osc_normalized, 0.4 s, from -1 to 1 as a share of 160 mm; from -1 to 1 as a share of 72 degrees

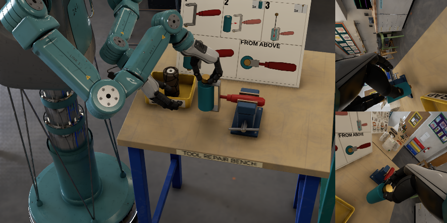R 510 -158 168, 1 1 -100, 98 -19 1, 19, tips 14 28 125, 24 63 125, 6 62 125. L 406 -191 120, 72 24 -65, -31 95 0, 66, tips 15 -6 124, 21 -87 126, 4 -88 126. Base. Camera 494 -1429 1245, -6 72 -69, 100 4 -5

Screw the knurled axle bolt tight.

[-0.004, -0.007, 0.016, -0.008, -0.001, 0.550, 0.47, -0.001, -0.033, -0.002, 0.000, 0.037, 0.001, 0.000, 0.034, -0.003, 0.000, 0.000, 0.000, 0.000, 0.000, 0.000, -0.38, 0.000, 0.000, 0.000, 0.000, 0.000, 0.000, 0.000, 0.000, 0.000, 0.000, 0.000, 0.000]
